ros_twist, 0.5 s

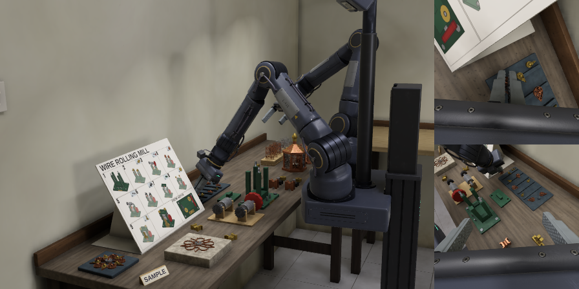R 364 -233 277, 45 65 -61, 78 -62 -9, 110. L 575 108 56, 52 21 -83, 74 -59 32, 4. Camera -203 1873 670, 35 -91 -22, -93 -36 -2

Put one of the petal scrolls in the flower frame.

right_twist: {linear: {x: 0.000, y: 0.000, z: 0.000}, angular: {x: 0.00, y: 0.00, z: 0.00}}
right_gripper: {position: 0.110}
left_twist: {linear: {x: -0.130, y: 0.041, z: 0.167}, angular: {x: 0.14, y: -0.01, z: 0.30}}
left_gripper: {position: 0.005}
